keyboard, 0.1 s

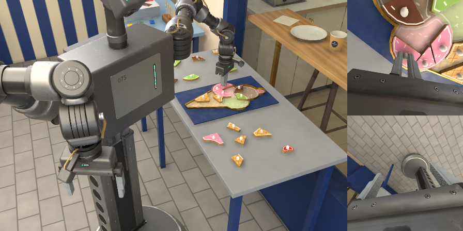R -199 660 584, 0 100 0, -100 0 7, 110. L 238 1060 1666, 0 100 0, -59 0 -80, 13. Base. Camera 1945, -2 61 80, 100 3 0

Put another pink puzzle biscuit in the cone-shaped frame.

L> z7
